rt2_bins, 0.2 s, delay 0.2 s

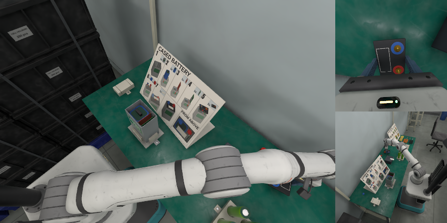R 623 -474 849, 0 0 -100, -23 97 0, 78. Base. Camera 228 -207 1537, 37 35 -86, 69 -73 0

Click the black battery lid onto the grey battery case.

0 114 164 150 128 129 101 96 128 128 128
